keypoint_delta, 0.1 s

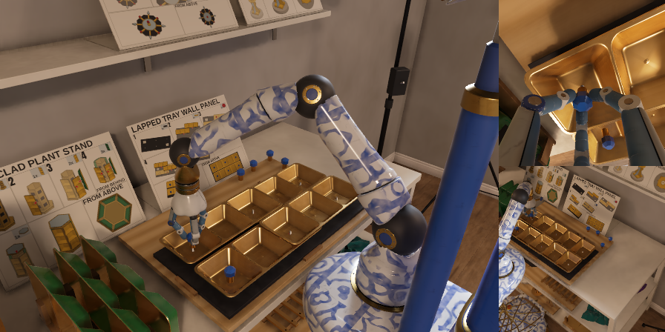R -149 712 855, 0 100 0, 99 0 -14, 24, tips 0 -18 146, 17 10 146, -19 10 146. Base. Camera 810, 0 50 87, 100 -1 0

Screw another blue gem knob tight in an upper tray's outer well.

R499506501515499499486499503t500512494i483492491m517489491
